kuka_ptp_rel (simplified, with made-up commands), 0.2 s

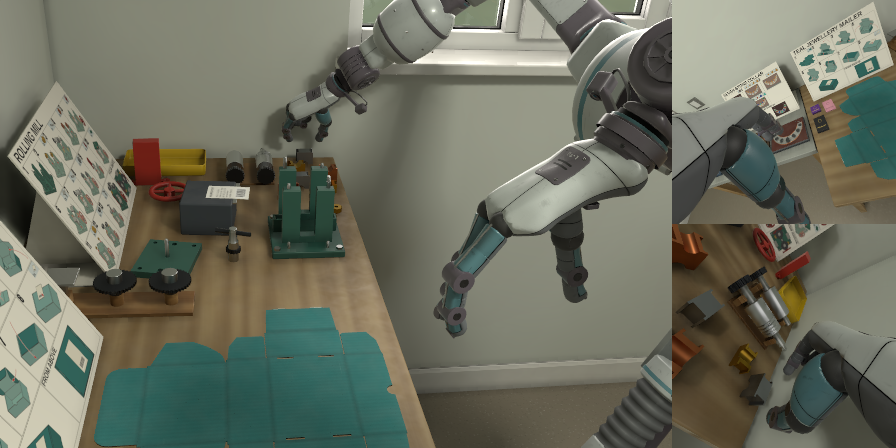R joints 41 114 -68 87 59 -6 30, 386 -988 73, -10 -46 -88, 98 -19 -1, 36, tips 22 19 154, 22 97 155, 8 54 93. L joints 7 128 36 134 89 -58 72, 564 210 372, 0 0 -100, -100 0 0, 119, tips 21 13 152, 30 -130 154, 6 -130 154. Torso joints 462. Base. Camera 952 702 758, -33 -82 -47, -94 34 5

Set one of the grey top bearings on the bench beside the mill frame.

R: PTP_REL {A1 4.91, A2 -1.36, A3 -2.70, A4 0.56, A5 -3.14, A6 -2.25, A7 0.93}
R: GRIP(35.7)
L: PTP_REL {A1 -0.01, A2 -0.05, A3 -0.03, A4 -0.03, A5 -0.01, A6 0.01, A7 -0.06}
